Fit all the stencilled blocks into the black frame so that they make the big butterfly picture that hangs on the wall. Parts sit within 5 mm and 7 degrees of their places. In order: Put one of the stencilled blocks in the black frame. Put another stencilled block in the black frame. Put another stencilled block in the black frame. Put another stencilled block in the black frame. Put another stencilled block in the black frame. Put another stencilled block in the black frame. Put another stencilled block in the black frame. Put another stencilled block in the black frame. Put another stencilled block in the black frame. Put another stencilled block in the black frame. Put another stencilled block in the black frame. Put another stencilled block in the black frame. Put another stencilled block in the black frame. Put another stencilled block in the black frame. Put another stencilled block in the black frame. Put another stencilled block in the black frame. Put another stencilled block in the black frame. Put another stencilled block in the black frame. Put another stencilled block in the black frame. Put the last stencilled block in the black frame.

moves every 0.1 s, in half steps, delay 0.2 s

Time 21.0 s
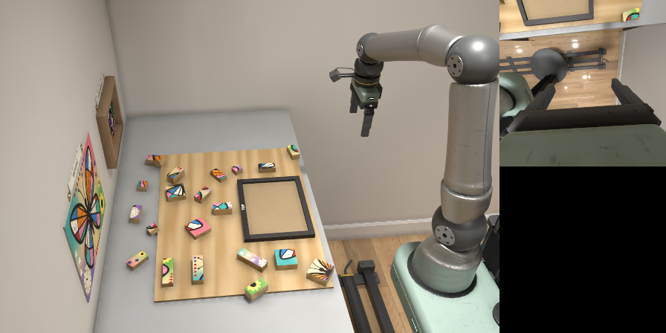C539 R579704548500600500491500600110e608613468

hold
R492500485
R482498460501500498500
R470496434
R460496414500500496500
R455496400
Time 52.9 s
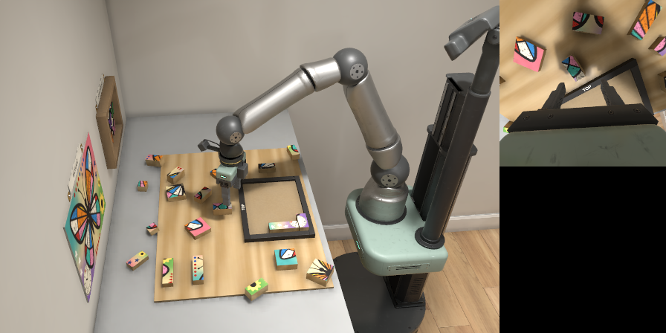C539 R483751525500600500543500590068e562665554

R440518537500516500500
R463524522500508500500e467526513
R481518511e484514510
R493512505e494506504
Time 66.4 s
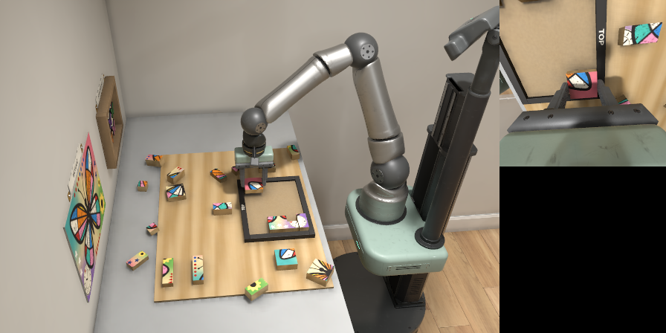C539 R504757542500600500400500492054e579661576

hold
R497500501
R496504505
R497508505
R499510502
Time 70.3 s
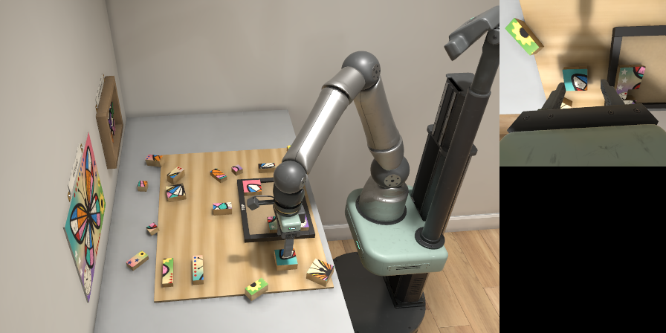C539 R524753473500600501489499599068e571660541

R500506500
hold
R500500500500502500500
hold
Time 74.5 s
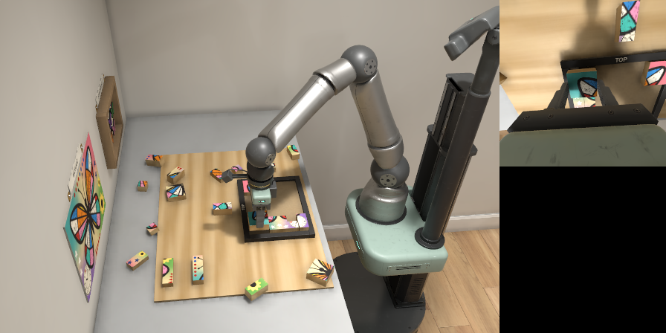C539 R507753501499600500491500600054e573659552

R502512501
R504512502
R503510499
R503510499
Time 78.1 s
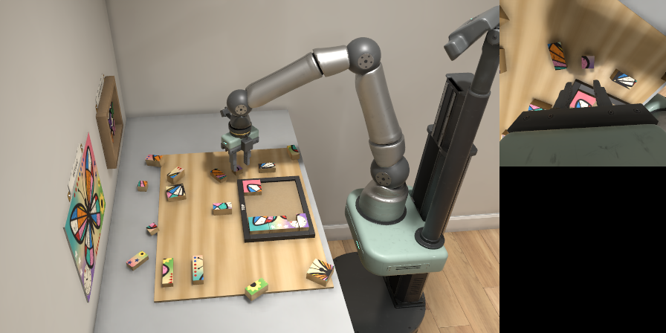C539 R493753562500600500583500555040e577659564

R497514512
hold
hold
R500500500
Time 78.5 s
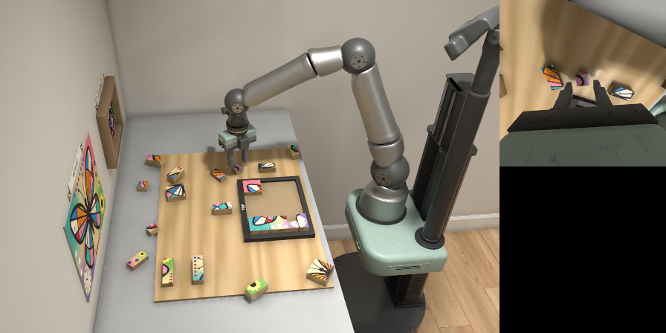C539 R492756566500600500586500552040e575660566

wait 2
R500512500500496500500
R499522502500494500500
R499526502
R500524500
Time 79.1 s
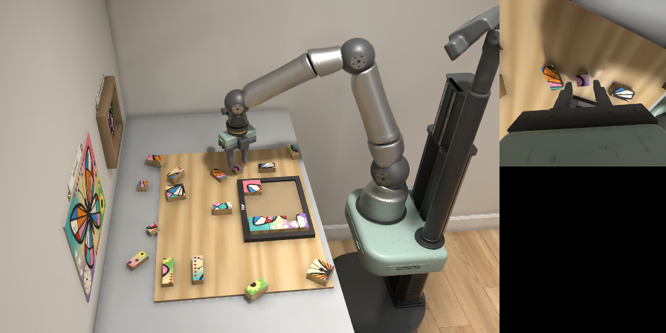C539 R492758566499600500585500553040e574661566

R500518500
R500510500
hold
hold
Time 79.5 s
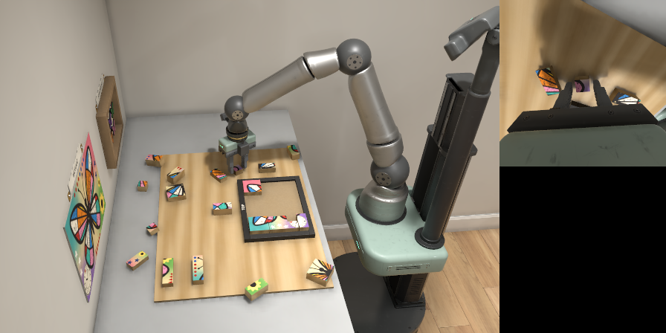C539 R492762566500600500584500554040e572662567

R500500500500500500480
hold
hold
hold
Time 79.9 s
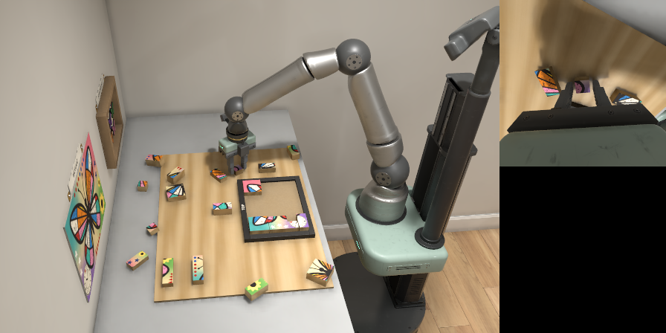C539 R492763566499600500584500554026e572662567

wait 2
R500492500
R501480498
R506458492500502500500
R519442480500508500500
R540444455500514500500
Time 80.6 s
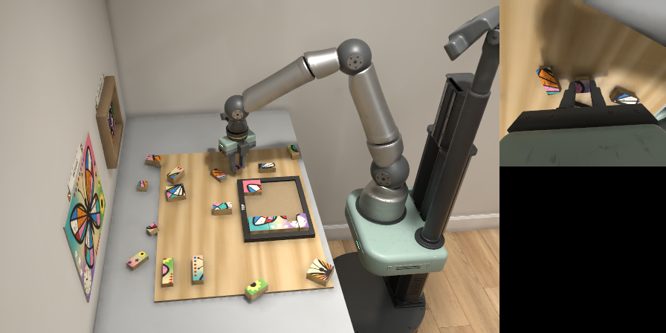C539 R492759566499600500584500554026e574660566

R560456431500516500500
R571474417500520500500
R575490414498526499500
R575500414499528497500
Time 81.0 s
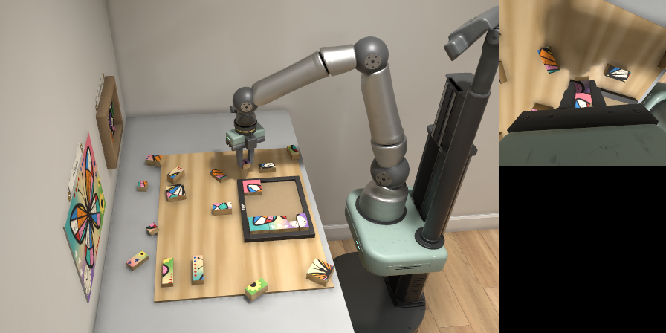C539 R502748554499600501590501544026e588655555

R575500414501528498500
R576502412500526500500
R576502412498524499500
R574506416498520499500
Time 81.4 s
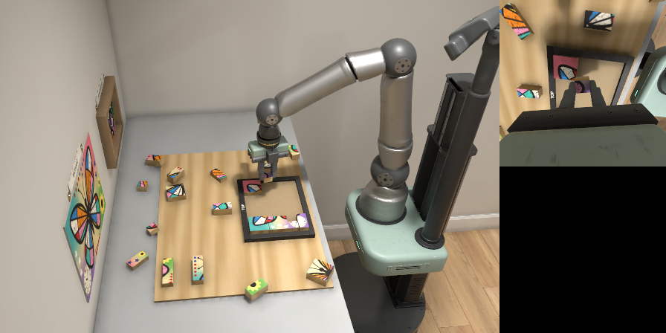C539 R516748538499600501596500527026e599653548

R569512422500516500500e551502469
R553518441500512500500
R532522462498508499500
R514520480
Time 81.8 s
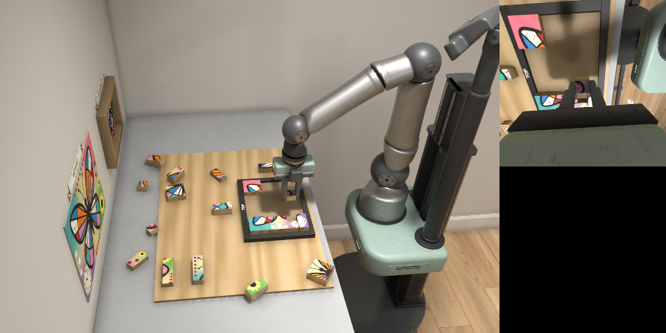C539 R534750517499600501599501511026e614652539

R505514494
hold
hold
hold
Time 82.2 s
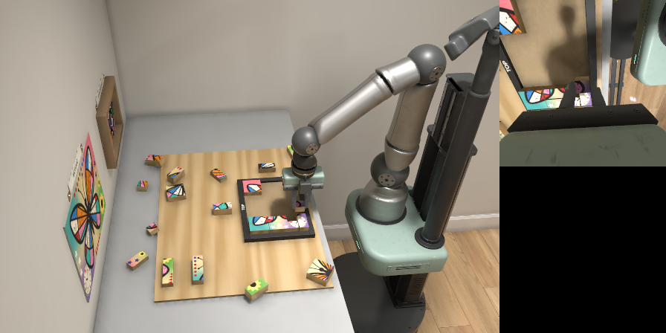C539 R537754514499600500600501508026e613652540

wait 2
R500502500
R502504501
R502506501500498500500
R500508500
R500510500
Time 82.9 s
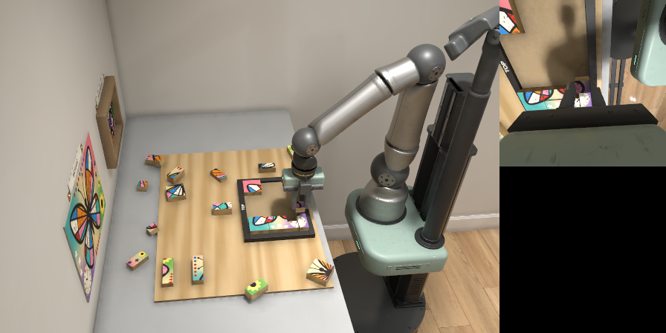C539 R537754514499600500600501509026e613652540

R500512500
R501512498
R501510498
R500510500
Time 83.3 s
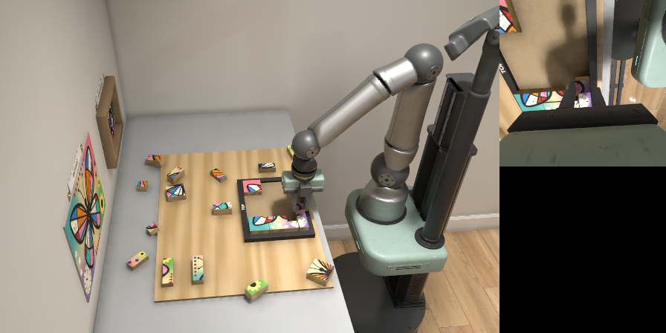C539 R537757514499600500600501509026e611652540

R500512500
R500512500
R500510500
R502506501
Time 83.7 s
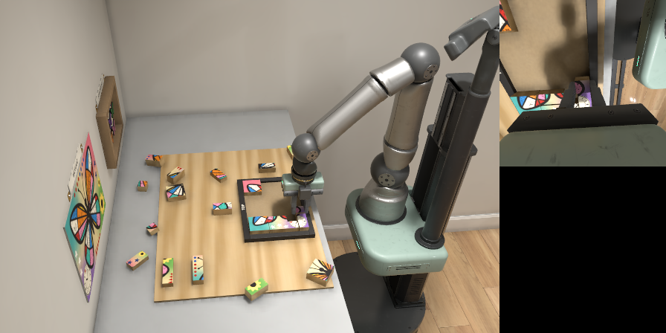C539 R537759514499600500600501509026e609652541

R502504501
R500502500
hold
hold
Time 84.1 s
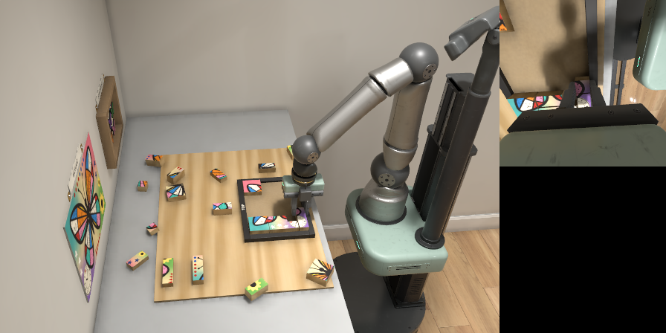C539 R538760514499600500600501509026e609652541

R500494500
R500488500
hold
hold
hold
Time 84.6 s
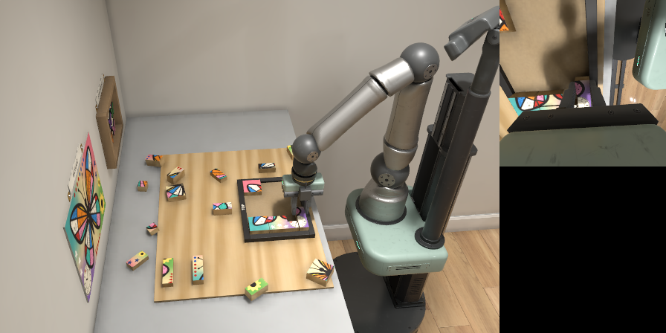C539 R538759514499600500600501509026e610652541

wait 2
R500500500498500499500
R500500500492500498500
R499500497487500498500
R499500497486500497500
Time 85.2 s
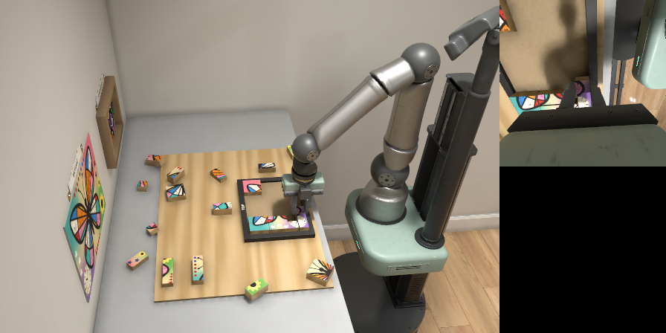C539 R538759514500600499600500509026e610652541

R499502497489500499500
R501504498
R501504498
R501504498
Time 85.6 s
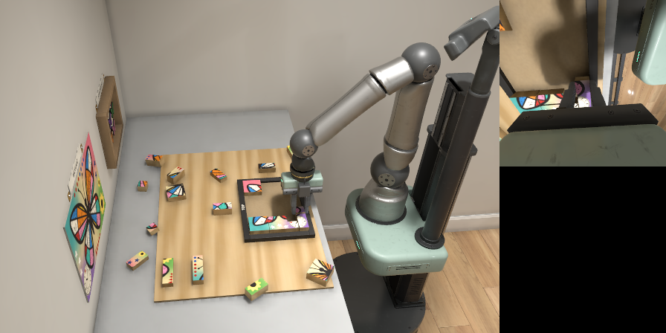C539 R537759514501600491600500509026e610652541

R501504498
hold
hold
hold
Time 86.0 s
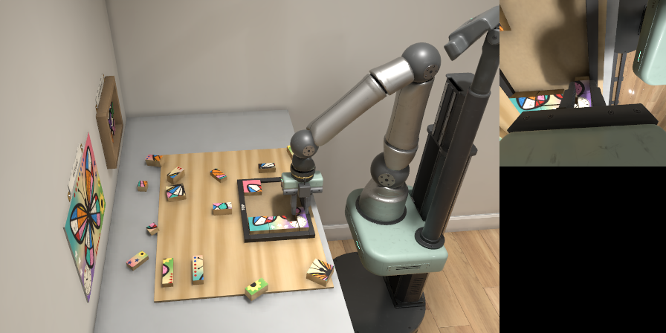C539 R538760514500600491600500509026e610652541

R501502498498500499510
R501502498498500499508
R501500498
hold
hold
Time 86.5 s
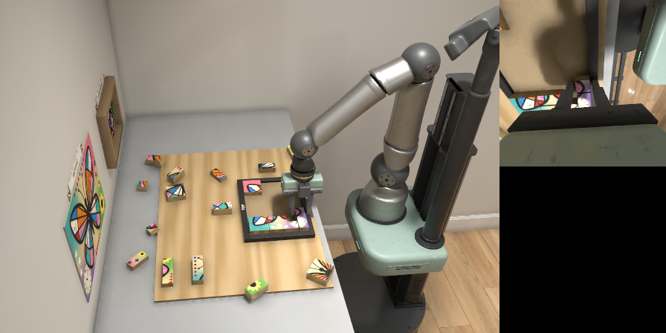C539 R538760513501599490600500509034e610652541

hold
R500486500
R496470500500502500506
R473462496500506500500
R443462494499512497500
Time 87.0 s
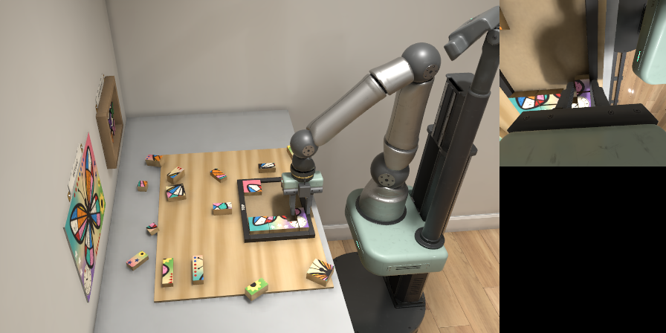C539 R538759513501599490600500509034e611652541

R410472490497520496500
R386486487495526497500
R378496485495532497500
R376498485495536497500
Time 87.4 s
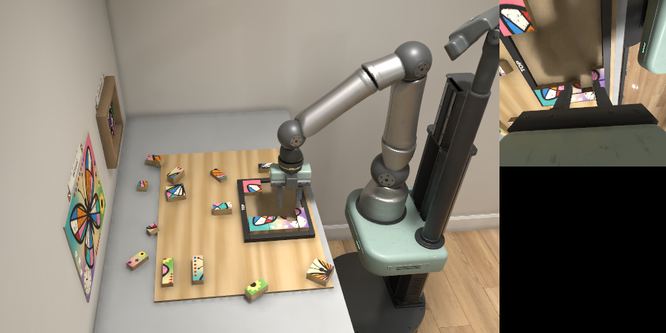C539 R523751512501599488600498497040e595653548

R375500484493540497500
R375500486492544498500
R376500485491546500500e404546509
R375500484491548500500
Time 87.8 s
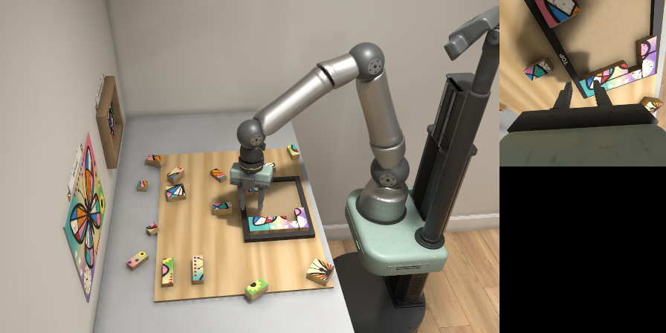C539 R495750509501599483595494469040e569661554

R372500485489546499500
R375498484490544502500
R374498485492540503500
R375500484492536503500e417576473
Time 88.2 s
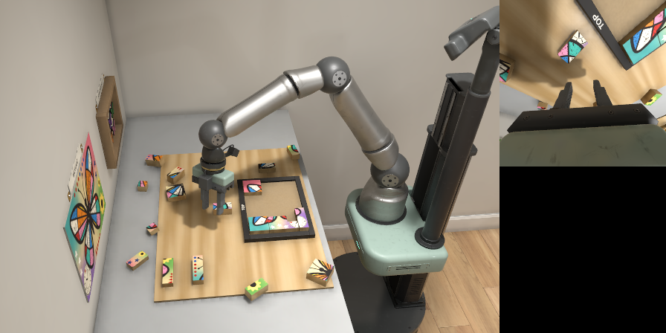C539 R467750505495597477578490439040e550673552

R378506485494530504500e417588469
R385510489496526503500e423600461
R410518488496520503500
R437530492496512503500
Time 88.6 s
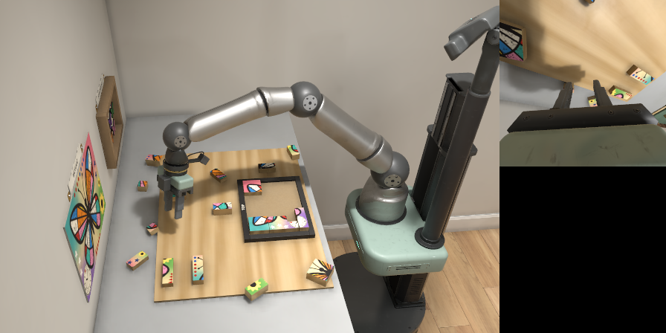C539 R441751503488596475560487421040e531693545

R465524494498506504500
R486516497
R497504501
R500502500500500500500
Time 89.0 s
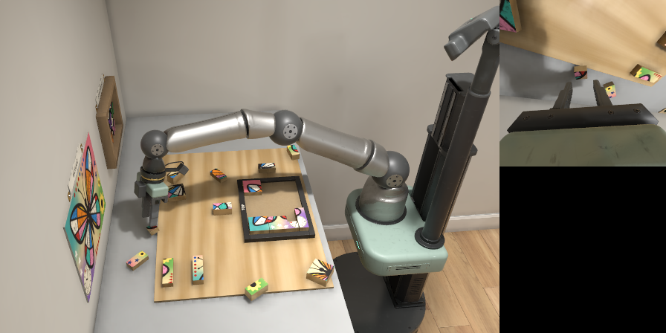C539 R429756501485596475554487417040e525704540

hold
hold
hold
R502512501
R504524500499500502500
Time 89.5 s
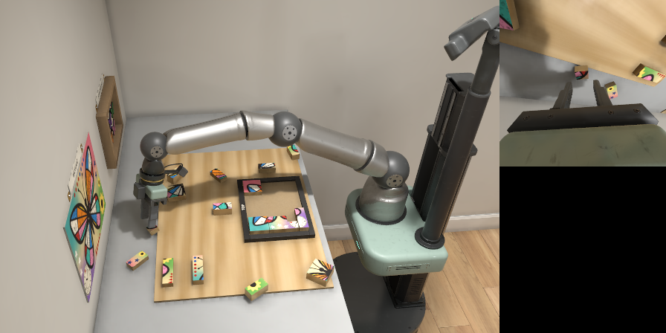C539 R429757501484595475554487417040e525704540

R506528501
R506526501
R504520500
R504508500
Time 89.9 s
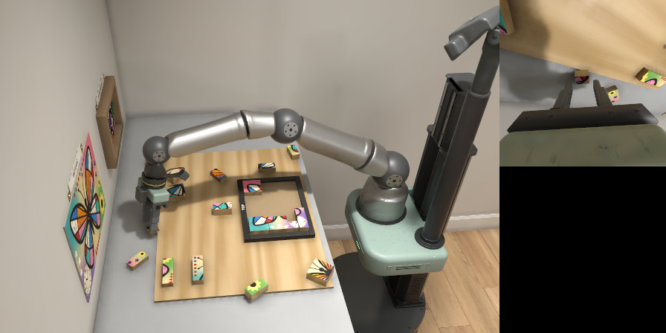C539 R430761501484595474554487417040e526702542

hold
R500502500
R500502500500500500480
R500500500
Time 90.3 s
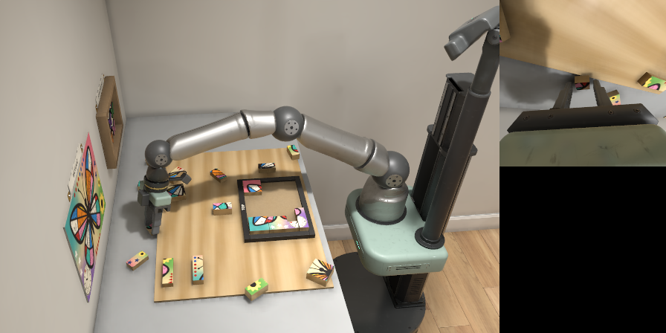C539 R430763501484595474554487417040e526701543

hold
hold
hold
hold
R500486500
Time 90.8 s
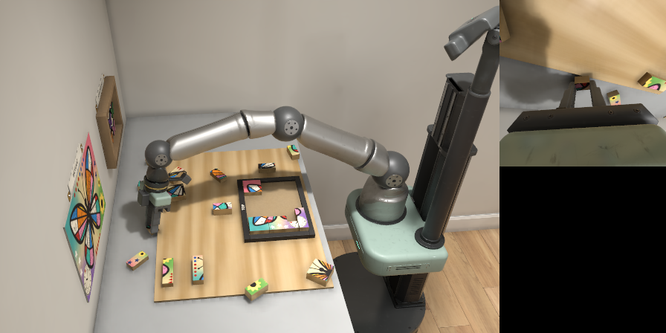C539 R430763501484595474554487417026e526701543

R502470501500496500500
R513454504501484503500
R531446510501468503500
R558450523498452504500
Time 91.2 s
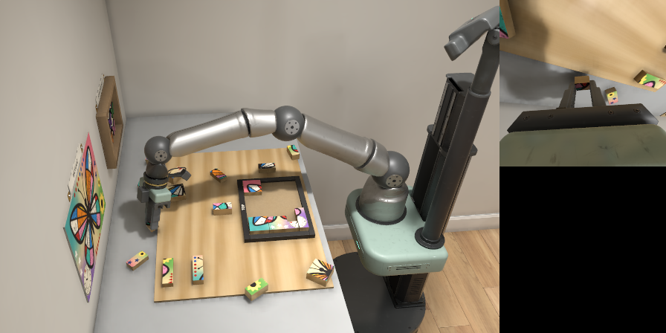C539 R431759501484595474556487418026e527700543

R577466533497442505500
R581480535497438505500
R576494530497436505500e535464561
R571500528496436505500
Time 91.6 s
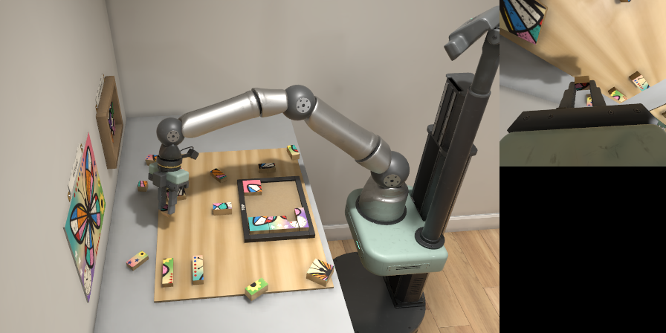C539 R444750507490594469583490445026e534689551

R567500528495436502500
R562500523495436502500
R559500524495436502500
R557500525495438502500
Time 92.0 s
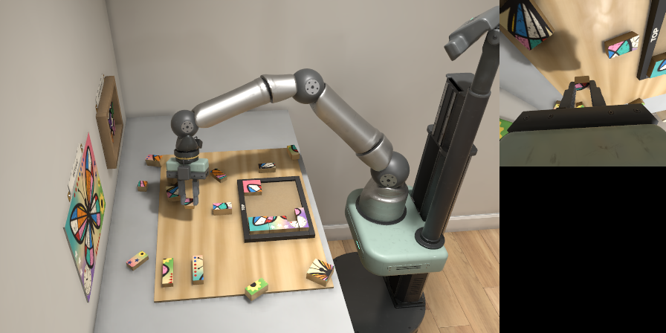C539 R461749514506593464600492497026e542682565

R557502525493438501500e506504534
R557500525494436499500e505506531
R556500527494436499500e504504524
R558500526495438497500e507500521
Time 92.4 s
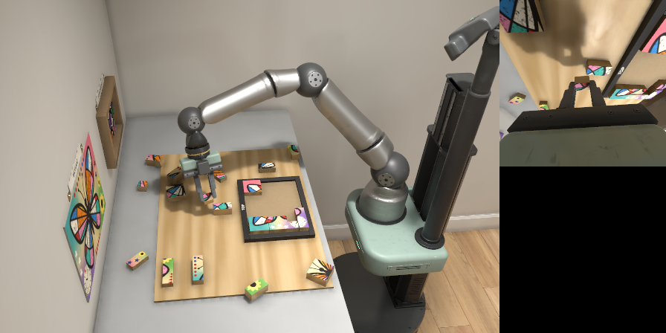C539 R474749519522592466590495544026e545682572

R561500530495438497500e508498520
R563500531495436497500e511496519
R565498531495438496500e515494519
R569500536495438496500
